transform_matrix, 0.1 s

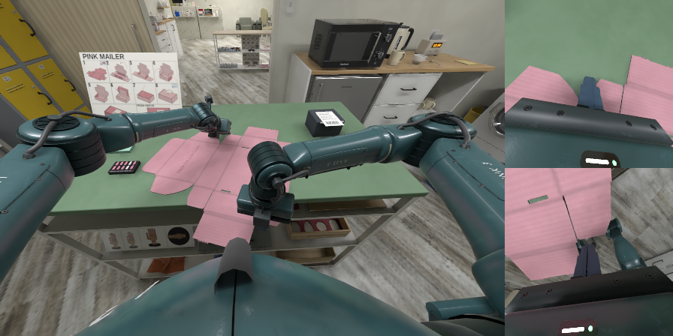R 301 -47 890, 0 0 -100, -31 -95 0, 0. L 728 75 888, 68 -16 -72, -23 -97 0, 0. Base. Head -4 45. Camera 110 -6 1288, 70 -5 -71, -7 -100 0
right matrix: 0.949 -0.314 -0.002 0.301 -0.314 -0.949 -0.001 -0.047 -0.002 0.001 -1.000 0.890; gripper: 0.000
left matrix: 0.699 -0.232 0.676 0.728 -0.164 -0.973 -0.164 0.075 0.696 0.003 -0.718 0.888; gripper: 0.000
base: 0.000 0.000 0.000
head: -0.074 0.792

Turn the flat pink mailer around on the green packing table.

right matrix: 0.949 -0.315 -0.002 0.302 -0.315 -0.949 -0.001 -0.047 -0.002 0.001 -1.000 0.887; gripper: 0.005
left matrix: 0.700 -0.232 0.676 0.727 -0.164 -0.973 -0.164 0.077 0.696 0.004 -0.718 0.886
